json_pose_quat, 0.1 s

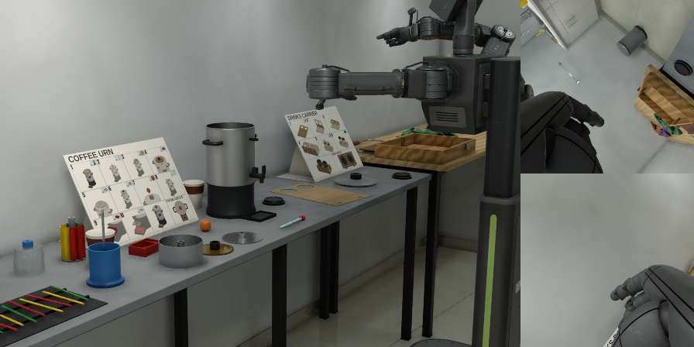R 478 -278 582, 86 45 -25, 46 -89 -1, 61, tips 13 -11 103, 13 89 104, 5 36 63, -9 34 56, -18 33 50. L 504 -50 383, 62 -77 -13, 78 59 21, 61, tips 13 11 103, 13 -89 104, 5 -36 63, -8 -34 56, -18 -33 50. Base. Camera -776 2280 641, 56 -80 -20, -82 -58 0
{"right": {"position": [0.478, -0.278, 0.582], "rotation": [0.151, -0.768, -0.186, -0.594], "gripper": 0.061, "thumb": [0.013, -0.011, 0.103], "index": [0.013, 0.089, 0.104], "middle": [0.005, 0.036, 0.063], "ring": [-0.009, 0.034, 0.056], "little": [-0.018, 0.033, 0.050]}, "left": {"position": [0.504, -0.050, 0.383], "rotation": [0.621, 0.394, 0.641, -0.220], "gripper": 0.061, "thumb": [0.013, 0.011, 0.103], "index": [0.013, -0.089, 0.104], "middle": [0.005, -0.036, 0.063], "ring": [-0.008, -0.034, 0.056], "little": [-0.018, -0.033, 0.050]}, "base": [0.000, 0.000, 0.000]}

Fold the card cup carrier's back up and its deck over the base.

{"right": {"position": [0.478, -0.277, 0.583], "thumb": [0.013, -0.010, 0.103]}, "left": {"position": [0.562, -0.032, 0.338], "rotation": [0.463, 0.080, 0.825, -0.313], "thumb": [0.013, 0.010, 0.103], "little": [-0.018, -0.032, 0.050]}}
